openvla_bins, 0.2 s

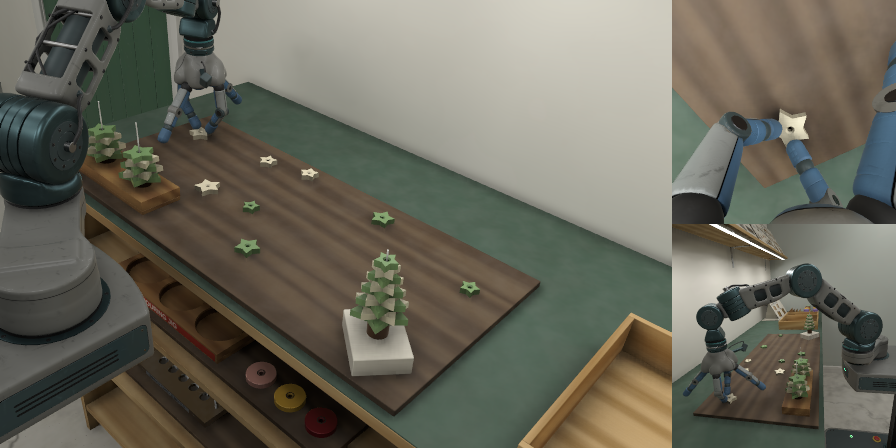R -286 -215 1402, -6 84 54, -88 -31 37, 14, tips 0 -16 158, 124 0 138, 0 17 158, -124 0 138. Base. Camera 639, 6 -84 -54

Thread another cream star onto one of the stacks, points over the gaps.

128 128 128 128 128 128 0 128 130 128 128 128 128 128 126 128 128 128 128 128 128 128
